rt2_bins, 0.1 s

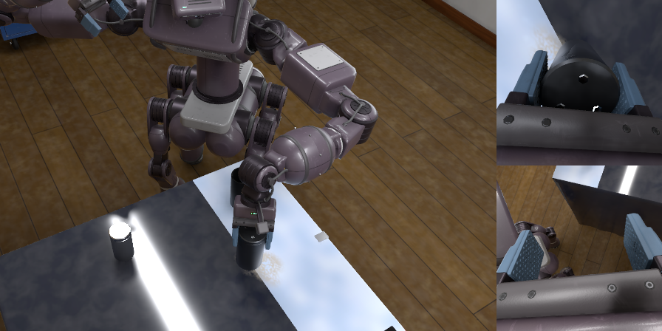R 470 -180 390, 26 77 -58, 94 -33 -1, 94. L 875 324 140, 36 6 -93, 17 -99 0, 66. Camera 1613 440 1171, -68 -13 -72, -24 97 5

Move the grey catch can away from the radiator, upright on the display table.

0 128 128 128 128 128 128 0 132 112 123 128 128 123 102
